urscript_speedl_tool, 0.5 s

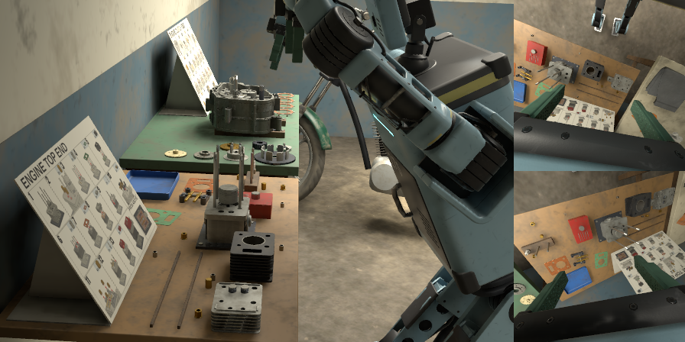R 58 329 1927, -25 91 -33, -5 -35 -93, 110. L 86 232 1485, 0 100 0, 8 0 -100, 110. Base. Camera 760, 1 32 95, 100 -3 0

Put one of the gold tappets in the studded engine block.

speedl(in_tool([-0.044, 0.105, 0.095, -0.21, 0.09, -0.99]), a=5) # right
rq_move(0) # right
speedl(in_tool([0.000, 0.000, 0.000, 0.00, 0.00, 0.00]), a=5) # left
rq_move(0) # left
set_base([0.000, 0.000, 0.000])
